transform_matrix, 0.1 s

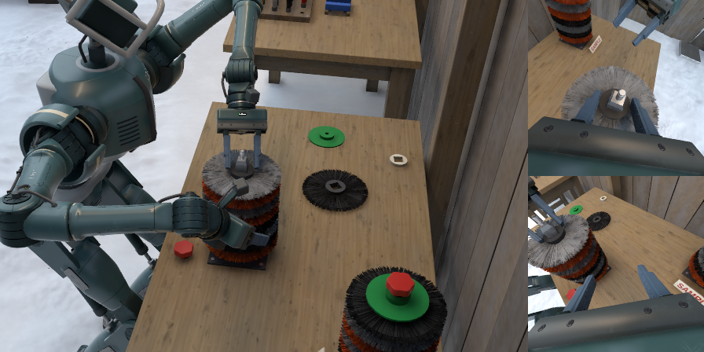R 506 -275 995, 25 70 -67, 94 -34 -1, 74. L 423 -84 1005, 28 -69 -67, -92 -39 2, 52. Base. Camera 849 -1239 1932, -24 75 -62, 94 33 3
right matrix: 0.232 0.940 0.249 0.506 0.627 -0.341 0.701 -0.275 0.744 -0.007 -0.669 0.995; gripper: 0.074
left matrix: 0.277 -0.919 0.281 0.423 -0.608 -0.394 -0.689 -0.084 0.744 0.020 -0.668 1.005; gripper: 0.052
base: 0.000 0.000 0.000

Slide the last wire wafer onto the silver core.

right matrix: 0.232 0.940 0.249 0.506 0.627 -0.340 0.701 -0.276 0.744 -0.007 -0.669 0.995
left matrix: 0.279 -0.919 0.280 0.423 -0.610 -0.394 -0.687 -0.084 0.742 0.021 -0.671 1.002; gripper: 0.042
